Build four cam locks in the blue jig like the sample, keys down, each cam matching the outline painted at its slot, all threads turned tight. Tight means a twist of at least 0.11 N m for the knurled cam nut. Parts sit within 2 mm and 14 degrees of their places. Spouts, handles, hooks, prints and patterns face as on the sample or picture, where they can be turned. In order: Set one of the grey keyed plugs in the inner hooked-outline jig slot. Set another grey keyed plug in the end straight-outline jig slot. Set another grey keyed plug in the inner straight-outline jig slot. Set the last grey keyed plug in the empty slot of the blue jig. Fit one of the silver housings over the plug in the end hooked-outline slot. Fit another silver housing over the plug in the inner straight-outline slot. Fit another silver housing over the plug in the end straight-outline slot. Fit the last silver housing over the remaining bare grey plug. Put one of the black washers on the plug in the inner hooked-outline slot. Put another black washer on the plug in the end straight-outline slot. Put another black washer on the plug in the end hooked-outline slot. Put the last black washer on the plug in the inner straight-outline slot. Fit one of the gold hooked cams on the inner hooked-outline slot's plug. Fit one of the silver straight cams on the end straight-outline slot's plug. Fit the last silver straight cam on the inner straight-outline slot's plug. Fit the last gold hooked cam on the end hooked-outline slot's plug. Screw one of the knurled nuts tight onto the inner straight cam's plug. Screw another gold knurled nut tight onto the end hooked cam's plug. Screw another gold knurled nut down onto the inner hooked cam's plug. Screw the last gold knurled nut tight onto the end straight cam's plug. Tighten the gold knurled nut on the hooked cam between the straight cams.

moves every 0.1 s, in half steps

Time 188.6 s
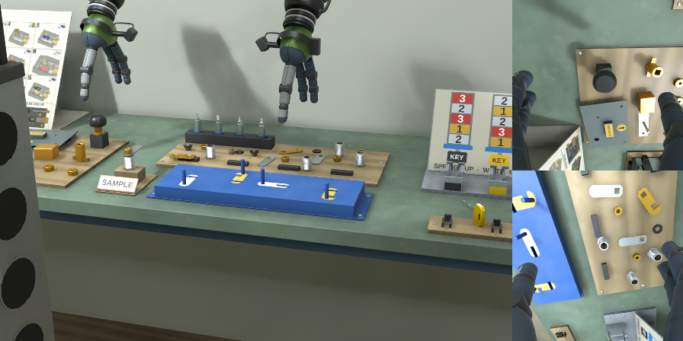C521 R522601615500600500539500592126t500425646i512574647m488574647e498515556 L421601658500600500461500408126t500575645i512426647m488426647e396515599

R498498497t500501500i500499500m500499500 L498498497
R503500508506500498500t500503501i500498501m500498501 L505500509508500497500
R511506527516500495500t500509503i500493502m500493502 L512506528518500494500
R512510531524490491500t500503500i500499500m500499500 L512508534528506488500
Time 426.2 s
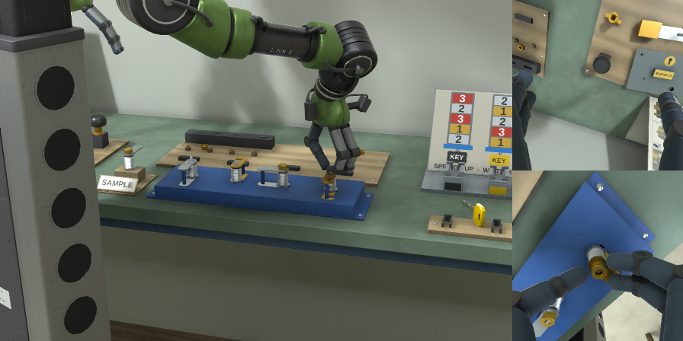C521 R536622576506600493559491420017t500482629i512516630m488517630e469537532 L412582654514599499402515510126t500575645i512426647m488426647e383530576

R497498498501344503500
R497498498501346503500
R495498497501346503500
R497498498499346502500
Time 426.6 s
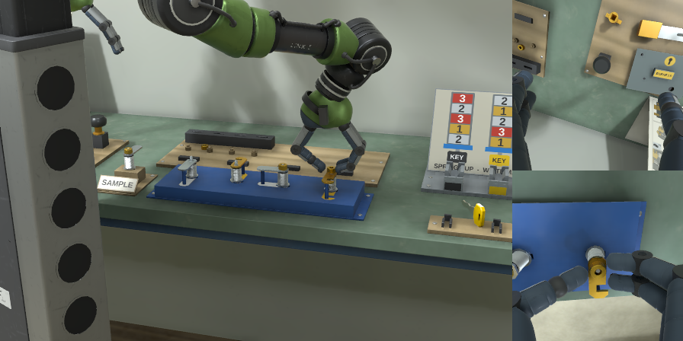C521 R536622576509600500599491489017t500482629i512516630m488517630e477538535 L412582654514599498402515510126t500575645i512426647m488426647e383530576

R495498497499346502500
R497498498499346502500
R498498496499346502500
R498500496499344502500
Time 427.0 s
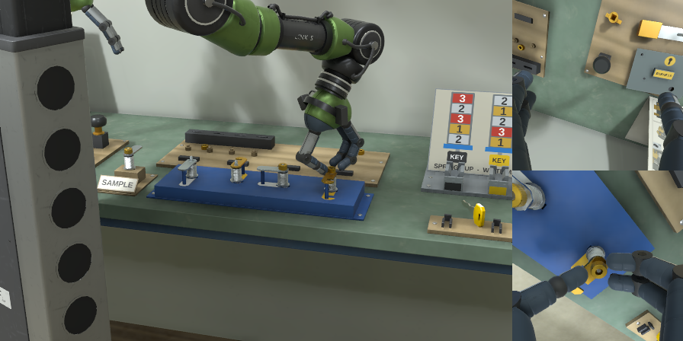C521 R536622576507600506575491565017t500482629i512516630m488517630e479538536 L412582654514599498402515510126t500575645i512426647m488426647e383530576

R499500497497344501500
R501500496497344501500
R501498496498344499500
R501498496498344499500
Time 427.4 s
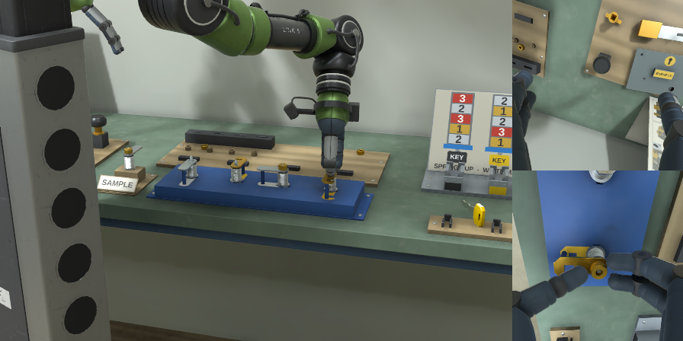C521 R537622576500600509503491600017t500482629i512516630m488517630e477538533 L412582654514599498402515510126t500575645i512426647m488426647e383530576

R501498496498344499500
R501498498498344499500
R501498498498346499500
R501498498501346498500
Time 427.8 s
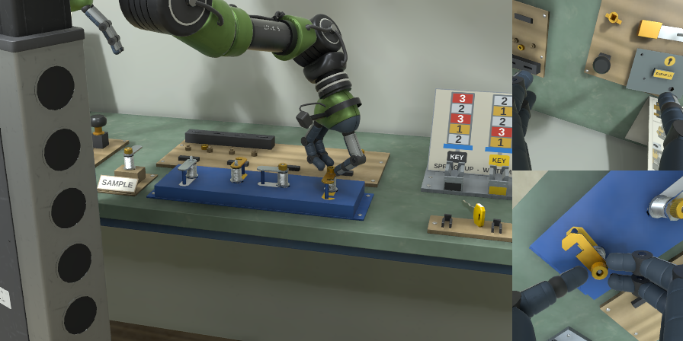C521 R537622576493600506428491569017t500482629i512516630m488517630e471536526 L412582654514599498402515510126t500575645i512426647m488426647e383530576

R501498498501348498500
R502498501501352498500
R503498502502364497500
R503498502502382497500
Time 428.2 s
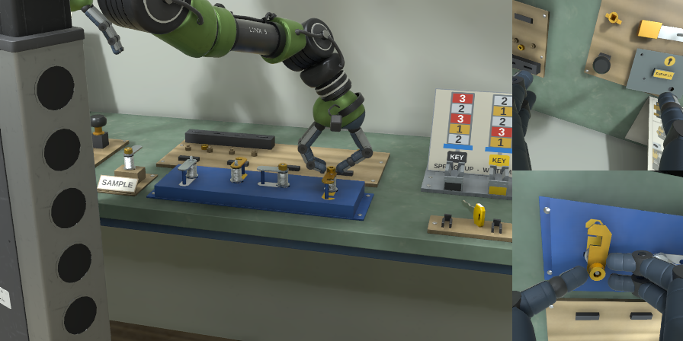C521 R536622576489599500401489507017t500482629i512516630m488517630e465534522 L412582654514599499402515510126t500575645i512426647m488426647e383530576

R504498501502412494500
hold
R503498499501474496500
hold
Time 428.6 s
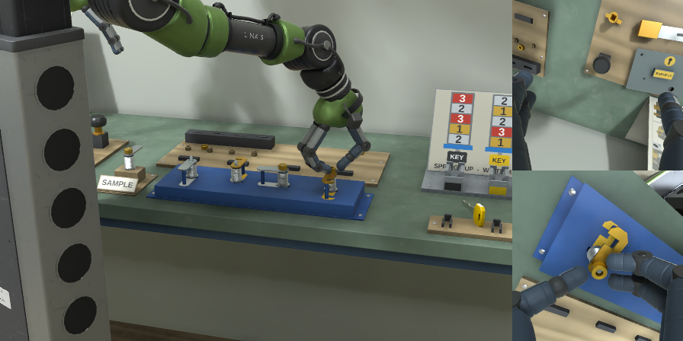C521 R537622576492600497408492462017t500482629i512516630m488517630e461534521 L412582654514599499402515510126t500575645i512426647m488426647e383530576

hold
R500500500
Rt500501500m500499500
Rt500501499i500499500
R498502499501500503500t500504498i500498499m500497499
Rt500505500i500496500m500495500
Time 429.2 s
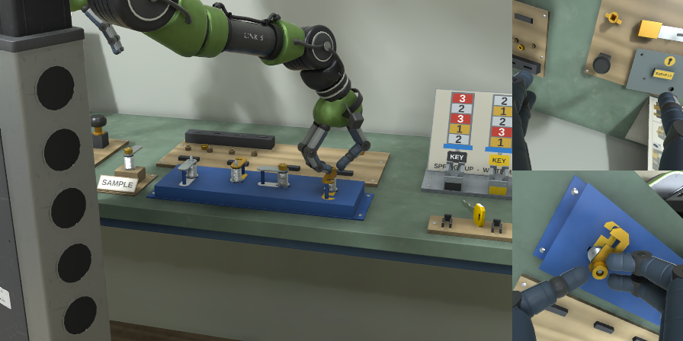C521 R537622576493600497409492460015t500483629i512516630m488516630e461534521 L412582654514599499402515510126t500575645i512426647m488426647e383530576

Rt500504501i500496501
Rt500503502i500496501m500496501
Rt500499500i500495500m500498500
Ri500495500m500501500
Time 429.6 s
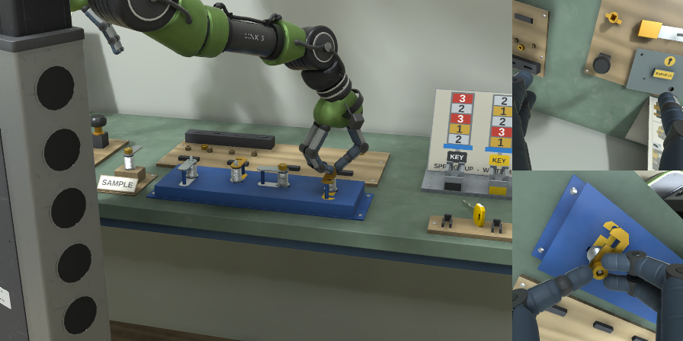C521 R537622576492600497409491460008t500487630i512511631m488512631e461534522 L412582654514599499402515510126t500575645i512426647m488426647e383530576

Ri500495500
R500500500t500501500i500500499m500499500
Rt500503499i500499499m500497499
Rt500504498i500499498
hold
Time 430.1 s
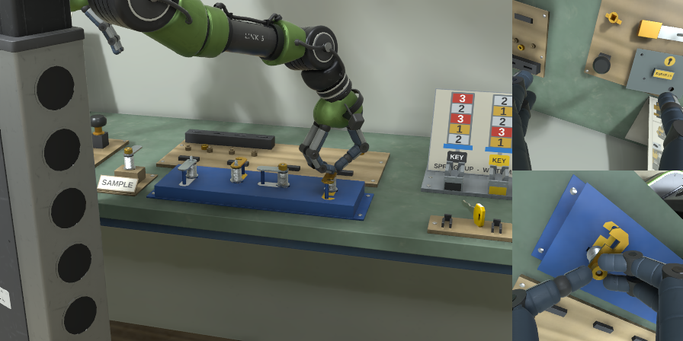C521 R537622576492600497409491460007t500486629i512509630m488512631e461534522 L412582654514599499402515510126t500575645i512426647m488426647e383530576

R498500499500518500500m500497499
R498500499500544500500t500503499i500498499m500496498
R498500499500580500500
R499500497498610499500
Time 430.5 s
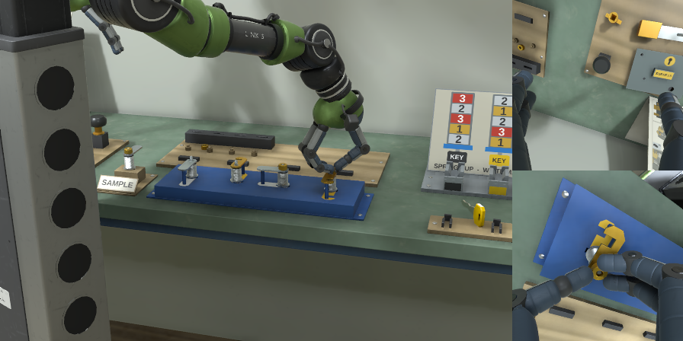C521 R536622576491600498405491471006t500487628i512508629m488512631e463534521 L412582654514599499402515510126t500575645i512426647m488426647e383530576

R501498498498632499500
R503498499499646497500m500496498
R503498499499652497500t500504498
R503500499497654498500i500498499m500495497
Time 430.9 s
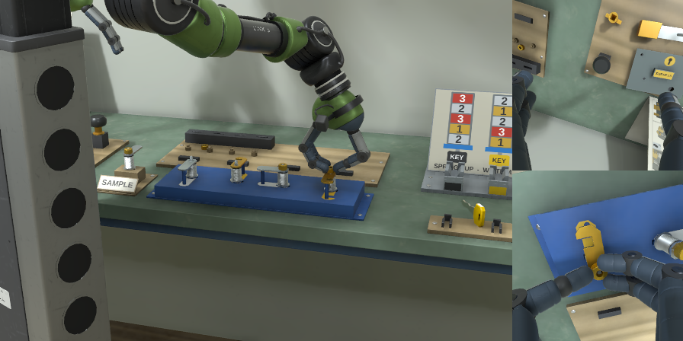C521 R536622576491599505412490546005t500487629i512508629m488512631e469536523 L412582654514599499402515510126t500575645i512426647m488426647e383530576

R501498498497656498500t500505497i500497499m500494497
R501498498497656501500t500505498
R498498499497656501500
R498498499499656502500
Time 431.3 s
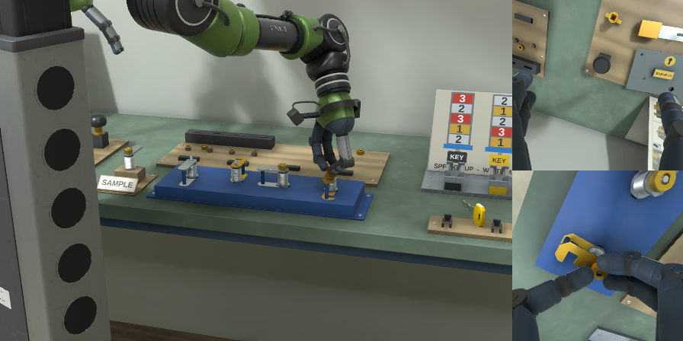C521 R536622576497600509465490593005t500488628i512508630m488512631e475537530 L412582654514599498402515510126t500575645i512426647m488426647e383530576

R497500501498656503500
R498500499498654503500
R498500499498654503500
R498498499498654503500
